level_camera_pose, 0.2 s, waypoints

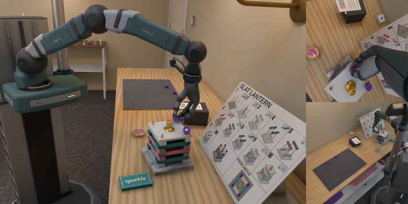R 112 387 802, -53 80 -28, 70 60 37, 14, tips 15 33 123, 21 61 125, 4 63 125. Base. Camera 545, 2 39 92, 100 -5 0
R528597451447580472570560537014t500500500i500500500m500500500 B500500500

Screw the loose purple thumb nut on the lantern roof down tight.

R528597450441580487578560517000t500504499i500497499m500498500
